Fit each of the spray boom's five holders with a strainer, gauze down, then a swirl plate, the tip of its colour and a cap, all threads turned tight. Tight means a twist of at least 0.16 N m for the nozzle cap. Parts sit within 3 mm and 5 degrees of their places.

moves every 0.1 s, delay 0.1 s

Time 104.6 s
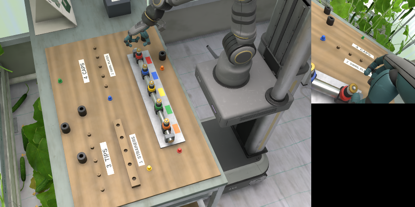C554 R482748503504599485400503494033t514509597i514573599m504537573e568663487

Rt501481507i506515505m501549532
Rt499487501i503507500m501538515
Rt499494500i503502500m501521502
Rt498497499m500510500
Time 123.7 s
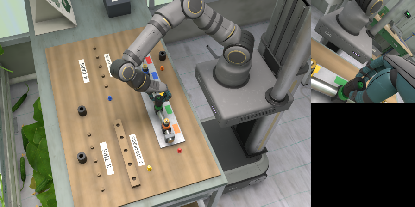C554 R503749439506600502600494503023t513519605i521554606m505555605e526685489

Rt502517496e489517514
R500500501e484526521
Re482533522
Re482537520
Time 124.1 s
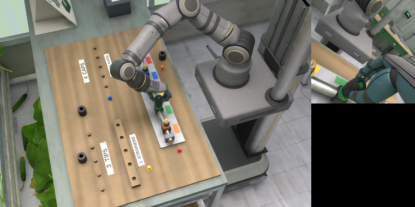C554 R503749439506600503600494503022t513519605i521554606m506555605e522692495

Re482540517
Re483543514
Re485545511
R500500500500501499500e488543507
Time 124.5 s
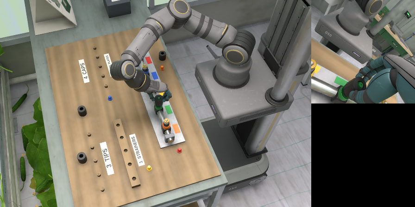C554 R503749440506600502600494503022t513519605i521554606m506555605e516706500

R500502500500505499500e494526506
R500503500500512499500
R500502500500526500500
R500501501500541500500
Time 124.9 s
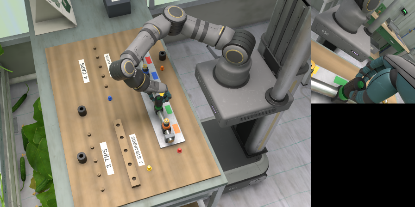C554 R503749439507600502599493491022t513519605i521554606m506555605e515712503

R500500501500557500500
R500500500500568500500
R499500500500574500500e547483559
R499500500499575499500
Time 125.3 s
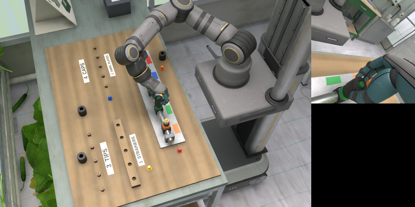C554 R503749439505600498570495429022t512519605i521554606m506555605e525708520

R499500501499576499500
R499500501499576499500
R499500501499576500500
R499499500499574500500
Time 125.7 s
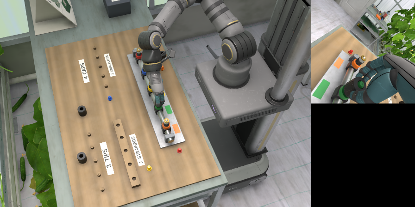C554 R503749439502600494491494401022t513520605i521554606m506555605e547693531

R500499500499568500500
R499499500499562500500e572428423
R500501500499554500500e560449421
R500502500500547499500e542470434
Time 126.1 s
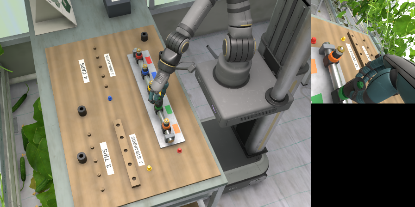C554 R502749439496600494426494433023t513520605i521554606m506555605e572668510

R501503500500541498500
R500502500500539499500
R500501501499545500500
R499501501500556500500t504515496m499493497e479495476
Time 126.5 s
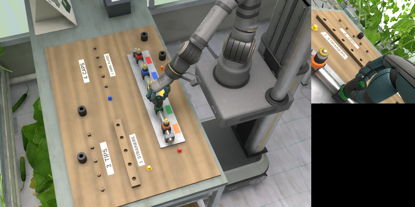C554 R502750439496600496403495475022t512520605i521555606m506556605e576664498

R499501501500567501500e474494457
R499501501501574500500
R500501501501576501500e497502412
R500500501501577501500m500495499
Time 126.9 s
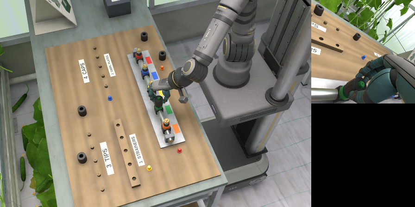C554 R502750440495600501414495551022t514519605i521554605m505554604e570663480

R501499500501576501500
R501499500500576501500e499534411
R500500500500576500500
R500501500499576499500
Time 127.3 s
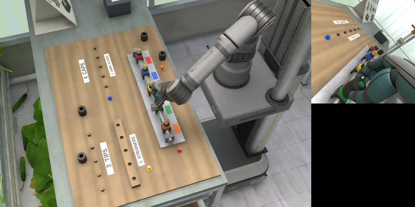C554 R502750440496600506484494599022t513518605i521553605m505554605e572672450

R500501499499570498500
R500500499499560499500
R500500499499543499500
R500500499499525499500
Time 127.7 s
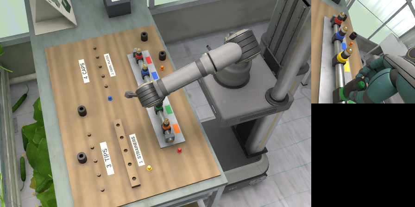C554 R503750440501600507553494584022t513519605i521553605m505554605e561683438

hold
hold
hold
R499500501500500500500
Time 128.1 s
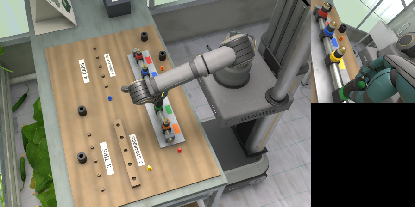C554 R503750440502600507561493579022t513519605i521553605m505554605e560684437

hold
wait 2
R500500500499499500500t502515497i498492498m501496499
R500500500499498500500t501506499i499497499m500498499
R500500500499496500500t500499500i500501500m500501500
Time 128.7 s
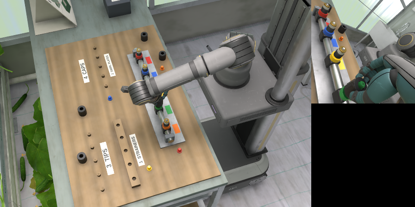C554 R503750440502600507561493579022t512519605i520553606m505554605e560684437

R500500499499494500500t500499500
R500500499498484500500t500499500i500502500m500502500
R500500499498472500500t500498500i500502500m500503500e518487508
R500500500498453500500t500496500i500505500m500505500
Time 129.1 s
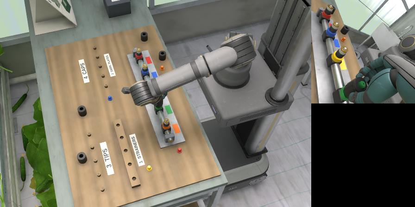C554 R503750440500600506548494587027t512516605i520556606m505557605e563683438

R500501500498438499500i500508500m500507501e535469529
R500501501498428499500t501499500
R500502500498424499500t501501500i500504500e528460560
R499502501498423499500
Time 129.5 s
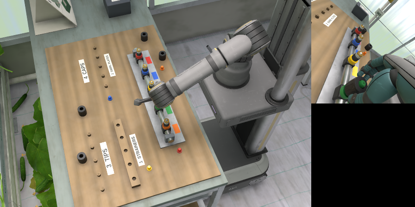C554 R503751440498600504486496599036t512514605i520563606m505563606e574672450

R499503500498423498500m501500500
R499505500499423497500t500501500e469479613
R499506498500423497500e458497619
R499504498500423498500e462515615
